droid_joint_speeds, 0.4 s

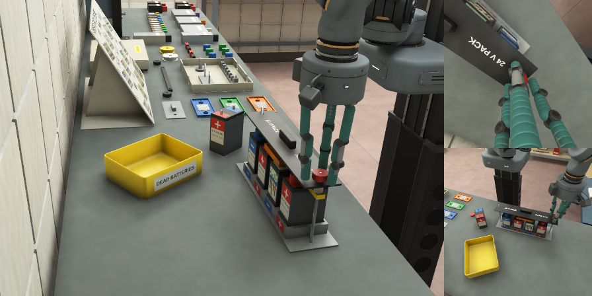R joints -49 -3 48 67 -21 76 123, 445 483 152, -1 0 -100, -100 3 1, 36. Torso joints 853. Camera 779 1178 561, -20 -87 -45, -98 21 4

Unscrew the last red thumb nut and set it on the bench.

[-0.17, 0.22, -0.02, 0.03, 0.01, -0.03, 1.47, 0.85, 0.000]
